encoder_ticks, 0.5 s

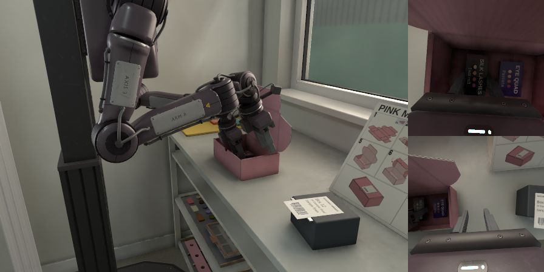R joints -21 7 -3 129 -16 -82 23, 417 -201 152, 43 -1 -90, 0 -100 1, 35. L joints 3 13 -44 96 13 -75 33, 444 45 27, 34 1 -94, 1 -100 0, 49. Torso joints 821. Base. Camera -40 -933 477, 31 89 -32, 94 -34 -3
1811,2127,2014,3511,1868,1118,2306,35,2080,2192,1550,3138,2195,1198,2427,49,821,0,0,2048

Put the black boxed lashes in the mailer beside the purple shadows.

1811,2126,2014,3511,1868,1118,2305,35,2078,2189,1551,3122,2193,1213,2428,89,821,0,0,2048
